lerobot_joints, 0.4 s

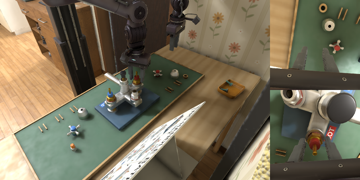R joints 85 -7 -116 70 -64 4 51, 448 77 111, 0 0 -100, -88 -47 0, 41. L joints 94 68 -117 106 -67 -5 -36, 418 342 158, 0 0 -100, 28 -96 0, 32. Torso joints 835. Base. Camera 934 -297 580, -60 45 -66, 62 78 -4
{"right_j1.pos": 84.8, "right_j2.pos": -7.2, "right_j3.pos": -116.4, "right_j4.pos": 69.9, "right_j5.pos": -64.1, "right_j6.pos": 3.5, "right_j7.pos": 51.0, "right_grip.pos": 38, "left_j1.pos": 94.4, "left_j2.pos": 67.5, "left_j3.pos": -117.3, "left_j4.pos": 106.1, "left_j5.pos": -67.1, "left_j6.pos": -4.7, "left_j7.pos": -36.5, "left_grip.pos": 29, "t1.pos": 834.6, "forward.pos": 0.0, "left.pos": 0.0, "turn_left.pos": 0.0}

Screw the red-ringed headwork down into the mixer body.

{"right_j1.pos": 90.4, "right_j2.pos": -10.1, "right_j3.pos": -124.7, "right_j4.pos": 72.0, "right_j5.pos": -56.7, "right_j6.pos": 10.3, "right_j7.pos": 8.8, "right_grip.pos": 38, "left_j1.pos": 94.5, "left_j2.pos": 67.5, "left_j3.pos": -117.3, "left_j4.pos": 106.2, "left_j5.pos": -67.2, "left_j6.pos": -4.7, "left_j7.pos": -36.4, "left_grip.pos": 29, "t1.pos": 834.3, "forward.pos": 0.0, "left.pos": 0.1, "turn_left.pos": 0.0}
